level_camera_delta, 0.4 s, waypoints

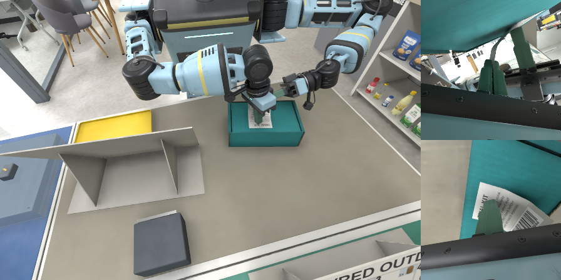R 128 493 466, 14 99 0, -45 6 89, 0. L 157 464 533, -94 29 -18, -3 -59 -80, 0. Base. Camera 587, -5 78 62, 100 7 0

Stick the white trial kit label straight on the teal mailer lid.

R500508500500500500500 L500500501500500500515 B500500500
